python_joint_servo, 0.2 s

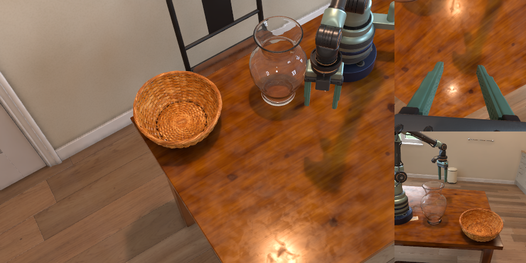R joints 8 -3 116 66 -9, 336 -45 222, 1 0 -100, -3 100 0, 56. Camera 1135 -10 1306, -50 -25 -83, -25 96 -13
arm.servo_j([0.134, -0.048, 2.033, 1.151, -0.161])
arm.gripper.move(0.056)

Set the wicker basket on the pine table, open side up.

arm.servo_j([0.249, -0.046, 2.053, 1.085, -0.354])
